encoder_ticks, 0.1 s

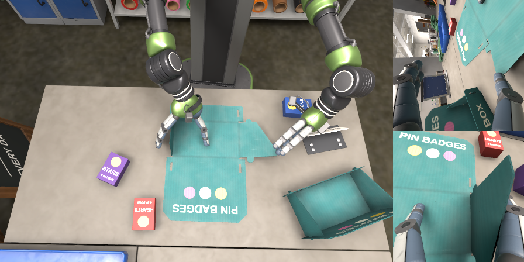R joints -16 -8 85 38 -47 58, 518 -72 832, 67 -4 -75, 18 -96 21, 126, tips 0 -75 146, 12 73 147, -12 74 147. L joints 18 -6 91 26 -72 -67, 536 200 910, 68 -64 -36, -26 25 -93, 126, tips 0 77 145, 12 -74 147, -12 -74 147. Torso joints 757. Base. Camera 787 -7 1596, -37 -3 -93, -11 99 1
1861,1962,3020,2480,1510,2709,126,0,-75,146,12,73,147,-12,74,147,2252,1983,3083,2347,1228,1291,126,0,77,145,12,-74,147,-12,-74,147,757,0,0,2048

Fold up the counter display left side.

1851,1966,3007,2457,1520,2722,126,0,-77,145,12,74,147,-12,74,147,2218,1969,3160,2337,1182,1352,126,0,75,145,12,-74,147,-12,-74,147,757,0,0,2048
